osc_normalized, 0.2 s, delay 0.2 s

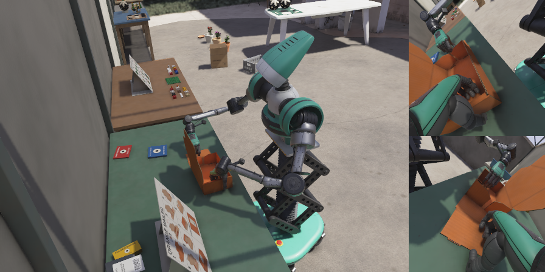R 466 -251 1, 0 13 -99, -3 99 13, 33, tips 16 13 108, 16 78 108, 6 44 74, -10 40 66, -21 39 60. L 407 92 19, -2 7 -100, -8 99 7, 47, tips 15 -16 125, 22 -79 125, 4 -77 125, -13 -78 121, -28 -80 109. Base. Camera 721 1333 1122, -16 -83 -53, -97 24 -8

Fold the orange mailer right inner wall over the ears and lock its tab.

[0.005, -0.063, 0.087, 0.000, 0.000, 0.000, 0.01, -0.030, -0.045, 0.054, 0.004, 0.028, 0.051, 0.000, 0.000, 0.000, 0.000, 0.000, 0.000, 0.000, 0.000, 0.000, 0.000, 0.000, 0.000, 0.000, 0.000, 0.000, -0.06, 0.000, 0.000, 0.000, -0.002, 0.007, -0.004, 0.000, 0.000, 0.000, 0.000, 0.000, 0.000, 0.000, 0.000, 0.000, 0.000, 0.001, 0.002]
